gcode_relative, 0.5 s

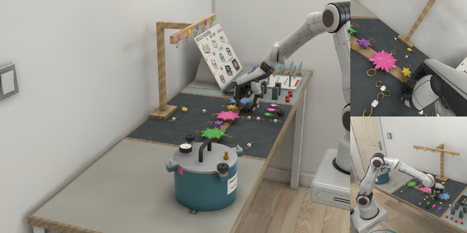R 582 -333 26, 0 0 -100, 100 6 0, 15, tips 21 42 176, 21 92 178, 9 63 90, -14 59 80, -31 59 73. Base. Camera -49 1576 790, 43 -82 -37, -89 -45 -3

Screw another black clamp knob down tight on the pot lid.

G91 G1 X-0.2 Y2.8 Z36.3 A0.0 B0.0 C0.3 S0.1
M100 (index) -0.3 -1.7 0.0
M100 (ring) 0.3 1.7 -0.5
